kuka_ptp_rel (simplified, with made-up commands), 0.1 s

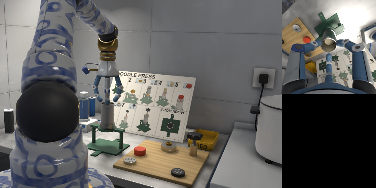R joints -38 40 -31 76 20 70 -23, 573 176 976, 0 -1 -100, 88 48 -1, 47, tips 0 -32 147, 27 16 146, -28 16 147. Torso joints 508. Base. Camera -317 -340 1202, 90 38 -19, 40 -92 4

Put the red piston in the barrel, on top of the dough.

PTP_REL {A1 0.27, A2 0.66, A3 0.25, A4 -1.78, A5 -0.01, A6 1.03, A7 0.01}
GRIP(58.8)
SET_thumb({thumb_x 0.0, thumb_y -5.5, thumb_z 0.0})
SET_index({index_x 5.0, index_y 2.9, index_z 0.0})
SET_middle({middle_x -4.5, middle_y 3.1, middle_z -0.1})
